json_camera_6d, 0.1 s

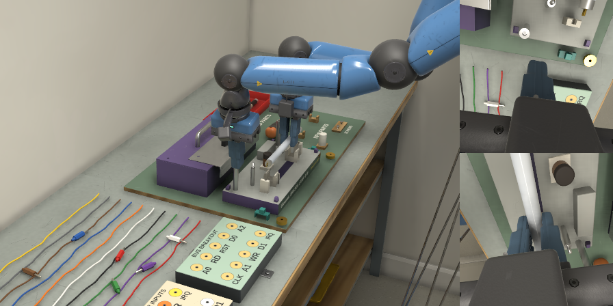R 145 -33 1766, -2 89 45, -91 -20 37, 15. L 17 17 1593, 5 81 59, 91 20 -37, 0. Base. Camera 873, 2 -89 -45
{"right": {"position": [0.145, -0.033, 1.766], "rotation": [-0.418, 0.406, -0.813, -0.908, -0.204, 0.365], "gripper": 0.015}, "left": {"position": [0.017, 0.017, 1.593], "rotation": [0.415, -0.552, 0.724, 0.908, 0.204, -0.365], "gripper": 0.000}, "base": [0.000, 0.000, 0.000]}

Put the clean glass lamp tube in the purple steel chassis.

{"right": {"position": [0.141, -0.012, 1.765], "rotation": [-0.418, 0.399, -0.816, -0.908, -0.206, 0.364], "gripper": 0.012}, "left": {"position": [0.017, 0.017, 1.593], "rotation": [0.415, -0.552, 0.723, 0.908, 0.204, -0.365], "gripper": 0.000}, "base": [0.000, 0.000, 0.000]}
